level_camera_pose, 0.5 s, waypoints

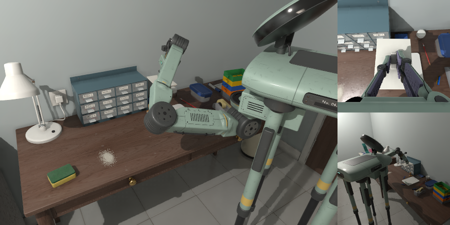R -18 488 1141, -28 80 53, 89 1 46, 15. Base. Camera 770, 2 53 85, 100 -3 0
R496622535472580553589501546015 B500500500

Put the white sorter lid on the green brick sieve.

R532622556508580560599500486007
